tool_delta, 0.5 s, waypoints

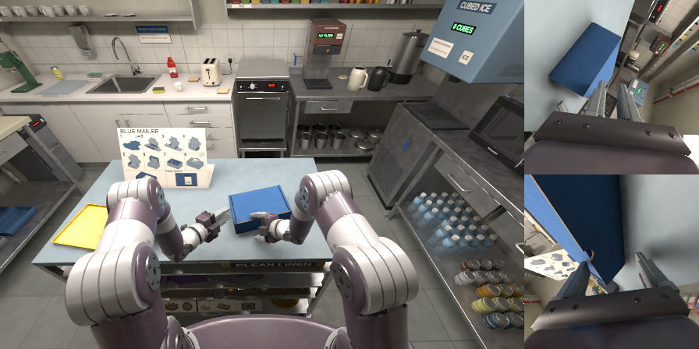R -24 727 464, -61 62 49, 19 71 -67, 82. L -141 664 480, 55 28 79, -6 -93 37, 24. Base. Head 0 43. Camera 1666, 0 69 73, 100 0 0

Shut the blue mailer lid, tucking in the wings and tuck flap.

R502454455500500500499 L536499427498517501506 B501500500
